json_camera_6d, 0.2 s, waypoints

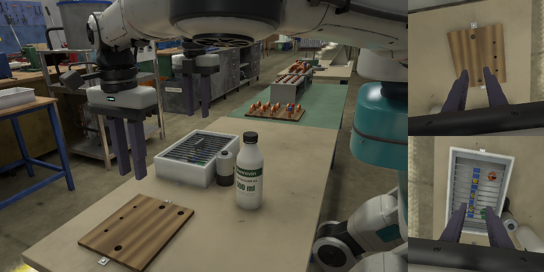R -18 -70 820, 4 93 37, 88 14 -45, 38. L -142 68 549, 4 93 37, -88 -14 46, 31. Base. Camera 409, -5 -93 -37
{"right": {"position": [-0.018, -0.070, 0.820], "rotation": [0.471, -0.346, 0.811, 0.881, 0.139, -0.452], "gripper": 0.038}, "left": {"position": [-0.142, 0.068, 0.549], "rotation": [-0.477, 0.345, -0.808, -0.878, -0.143, 0.457], "gripper": 0.031}, "base": [0.000, 0.000, 0.000]}

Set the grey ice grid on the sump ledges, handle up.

{"right": {"position": [-0.018, -0.073, 0.818], "rotation": [0.472, -0.346, 0.811, 0.880, 0.139, -0.453], "gripper": 0.038}, "left": {"position": [-0.142, 0.069, 0.550], "rotation": [-0.477, 0.345, -0.808, -0.878, -0.142, 0.458], "gripper": 0.031}, "base": [0.000, 0.000, 0.000]}
